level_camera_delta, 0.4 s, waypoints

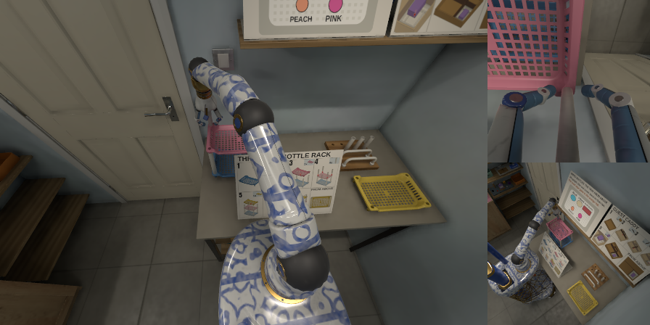R -156 544 652, -4 99 15, -91 -9 40, 46, tips 0 -31 147, 27 15 147, -27 15 146. Base. Camera 787, 0 80 60, 100 0 0

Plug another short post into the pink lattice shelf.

R538495483502500502501t500502500i499499500m501500500 B500500500
